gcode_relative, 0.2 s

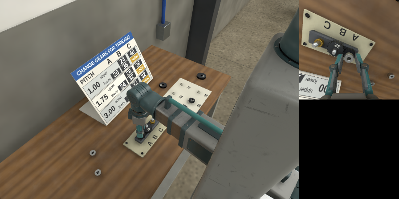R 124 531 72, -1 0 -100, -90 -44 0, 33. Camera -281 200 833, 56 39 -73, 58 -82 1

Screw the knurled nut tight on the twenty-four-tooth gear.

G91 G1 X0.0 Y0.0 Z0.0 A0.0 B0.0 C25.1 S33.0
